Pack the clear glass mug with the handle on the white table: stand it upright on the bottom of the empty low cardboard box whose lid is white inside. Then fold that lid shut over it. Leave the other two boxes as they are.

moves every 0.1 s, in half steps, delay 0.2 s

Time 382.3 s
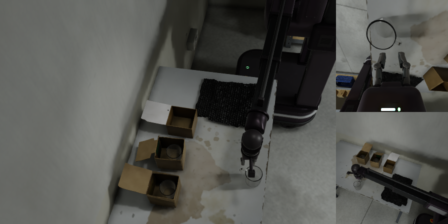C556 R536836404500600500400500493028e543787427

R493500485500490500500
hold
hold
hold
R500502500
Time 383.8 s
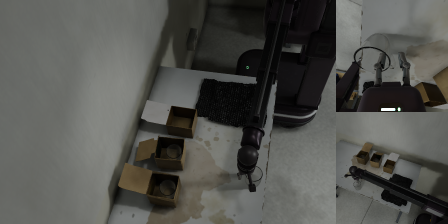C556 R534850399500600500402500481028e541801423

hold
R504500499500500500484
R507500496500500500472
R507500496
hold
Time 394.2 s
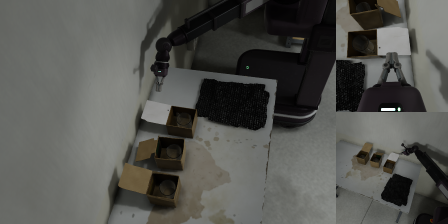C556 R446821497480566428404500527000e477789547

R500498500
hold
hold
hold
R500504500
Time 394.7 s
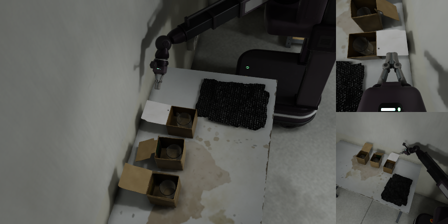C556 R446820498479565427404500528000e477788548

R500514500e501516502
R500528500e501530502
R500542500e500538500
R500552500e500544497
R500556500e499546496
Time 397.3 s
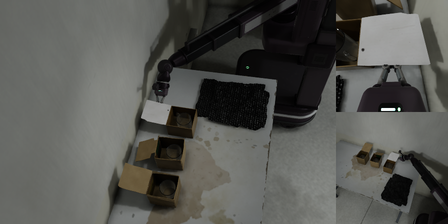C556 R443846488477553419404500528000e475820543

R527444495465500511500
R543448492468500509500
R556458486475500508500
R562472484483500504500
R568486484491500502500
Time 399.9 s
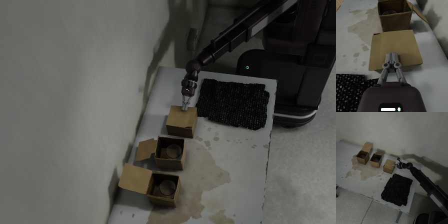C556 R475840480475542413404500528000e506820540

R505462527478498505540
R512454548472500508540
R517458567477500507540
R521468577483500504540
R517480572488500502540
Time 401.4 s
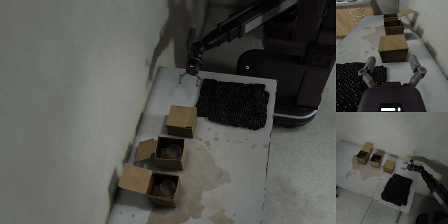C556 R480829505474518405404500527070e514820566

hold
hold
hold
hold
hold
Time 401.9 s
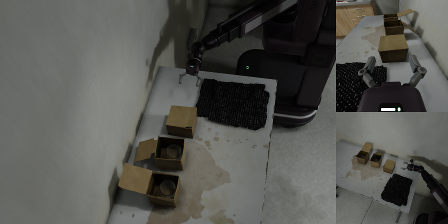C556 R480829505474518405404500527070e514820566

done
